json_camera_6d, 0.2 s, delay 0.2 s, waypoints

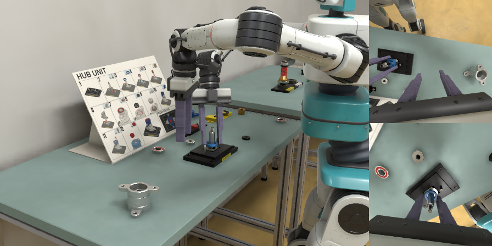R 88 57 1372, 4 100 -5, 99 -3 14, 40. L -2 29 1207, -1 95 31, -25 30 -92, 60. Base. Camera 531, 2 -95 -31
{"right": {"position": [0.088, 0.057, 1.372], "rotation": [-0.137, 0.055, 0.989, 0.990, -0.034, 0.139], "gripper": 0.040}, "left": {"position": [-0.002, 0.029, 1.207], "rotation": [0.969, 0.091, -0.232, -0.248, 0.299, -0.921], "gripper": 0.060}, "base": [0.000, 0.000, 0.000]}

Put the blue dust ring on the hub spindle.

{"right": {"position": [0.088, 0.066, 1.376], "rotation": [-0.141, 0.054, 0.989, 0.989, -0.033, 0.143], "gripper": 0.052}, "left": {"position": [-0.002, 0.028, 1.207], "rotation": [0.969, 0.091, -0.232, -0.249, 0.299, -0.921], "gripper": 0.066}, "base": [0.000, 0.000, 0.000]}
